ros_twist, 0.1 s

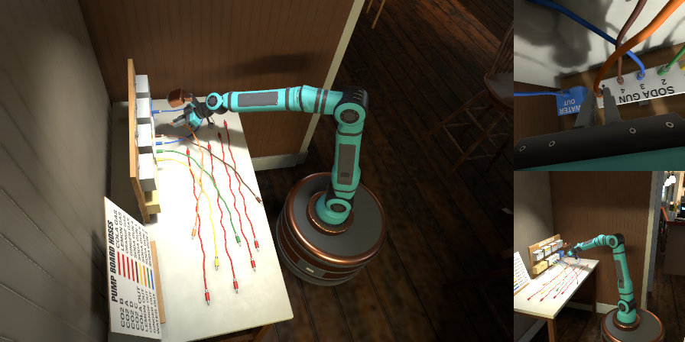R 799 -412 112, 80 -19 -57, 23 97 0, 13. Camera 907 649 1229, -28 -52 -81, -94 31 12

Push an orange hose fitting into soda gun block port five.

twist: {linear: {x: 0.100, y: -0.024, z: -0.059}, angular: {x: 0.02, y: -0.01, z: 0.26}}
gripper: {position: 0.000}
